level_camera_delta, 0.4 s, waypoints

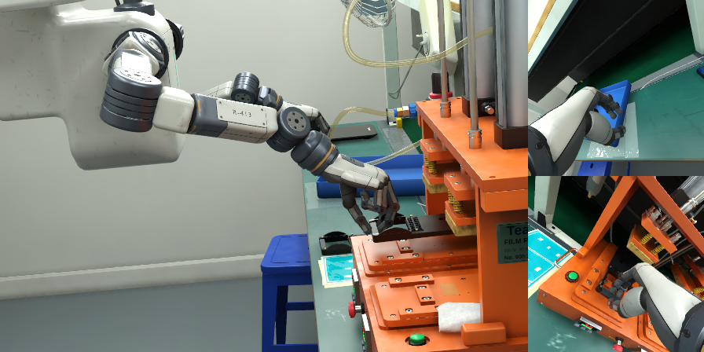R 137 467 1399, 13 99 -1, 99 -13 0, 6, tips 15 36 124, 23 58 125, 6 57 125, -10 43 56, -22 41 51. L 75 472 2018, 25 97 7, -93 26 -28, 20, tips 15 -29 124, 24 -64 125, 6 -64 125, -10 -40 67, -22 -39 60. Camera 630, -3 25 97, 99 10 0

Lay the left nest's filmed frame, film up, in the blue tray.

R500500500500500500494t501520492i499490496m500489494r500499500l500500500 L499557366496517507499t500500500i500500500m500500500r499500499l500500500
